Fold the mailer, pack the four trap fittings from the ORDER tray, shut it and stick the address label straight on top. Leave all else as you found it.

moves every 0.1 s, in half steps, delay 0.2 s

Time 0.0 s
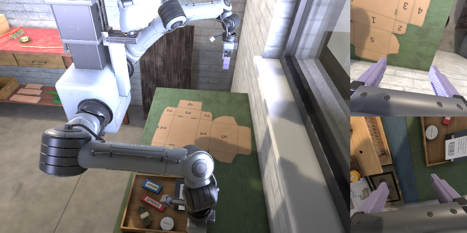C541 R511683335500600500512500599094e438597343 L563663549500600500512500599094e493587516

hold
B496500500
B484501500
B469503500
B456504501
B448505501
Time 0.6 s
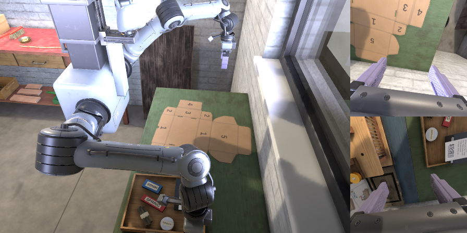C541 R507682336500600500512500599094e435597344 L559663550500600500512500599094e491587516

B444505500
B445505500
B451504501
B461503501
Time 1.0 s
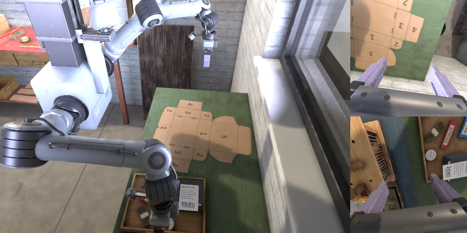C541 R484683341500600500512500599094e414597348 L535663555500600500512500599094e469587521

B475503500
B490501500
hold
hold
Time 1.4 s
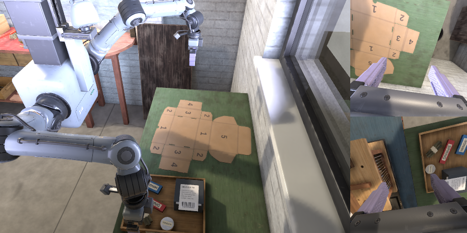C541 R468683345500600500512500599094e396597352 L520664559500600500512500599094e452587525

hold
hold
hold
R520502540500500500460 L500500500500500500460
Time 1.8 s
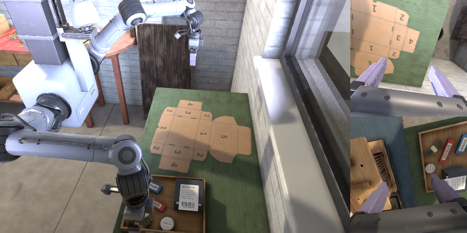C541 R469683345500600500512500599094e396597352 L521663558500600500512500599094e452587525

R539506581500500500460 L500500500500500500460
R548506596500500500460 L500498502500500500460
R546506597 L500500500
R545506595
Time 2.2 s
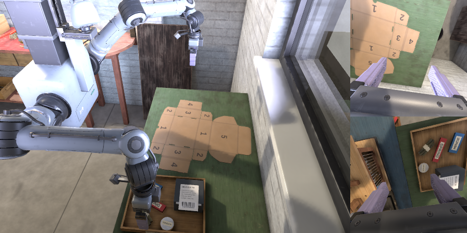C541 R475683356500600500512500599094e400596354 L521663558500600500512500599094e452587525

R545506595502500500460e554502527 L500500500500500500460
R545506595502500500460e556510525 L500500500500500500460
R545506595500500498460e560514528 L500500500500500500460
R545504595500500498462e561514534 L500500500500500500465
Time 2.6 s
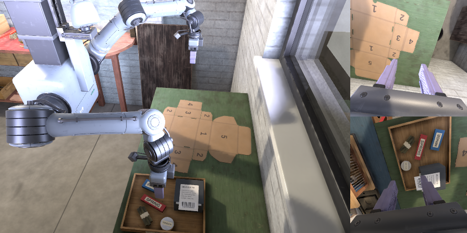C541 R485685377499600500512500599045e412595361 L521663558500600500512500599042e452587525

R545504593e560510542
R542506585e558518538
R537506578e561548520
R528504559e555564505
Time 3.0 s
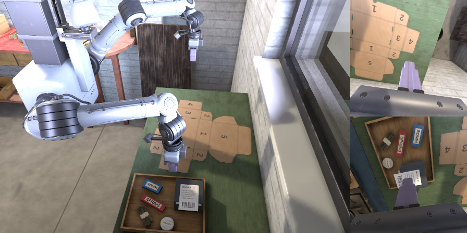C541 R495686398500600500512500599000e426597369 L521663558500600500512500599000e452587525

R514502526e530542498
hold
hold
hold
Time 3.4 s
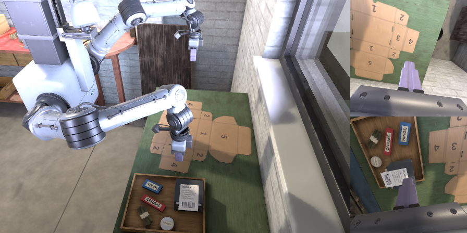C541 R500687408500600500512500599000e437607371 L521663558500600500512500599000e452587525

hold
R500498498
R499498496502500500500
R499496494504500499500
R501494492506500499500
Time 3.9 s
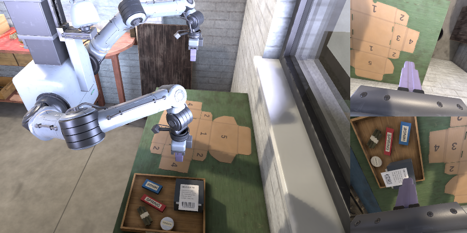C541 R500686407500600500512500599000e436607371 L521663558500600500512500599000e452587525

R501492490508500497500e482496484
R500490486510500497500e477494479
R498488484512500496500e474496475
R500486484513500494500e470498472
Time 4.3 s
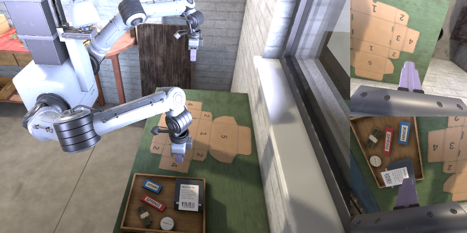C541 R500685405502600505512495599000e434607368 L521663558500600500512500599000e452587525

R498484482515498494500e468500470
R497482480517498494500e463500469
R495482480519498493500e459502465
R493480481521498491500e455506464
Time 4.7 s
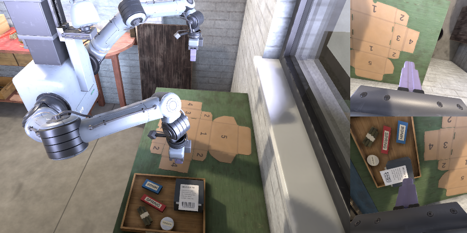C541 R500682401506599516511483598000e428607362 L521663558500600500512500599000e452587525

R493476479523498489500e450510460
R491474481523496489500e448514461
R489474481524494487500e446516461
R488472484528494484500e440522460
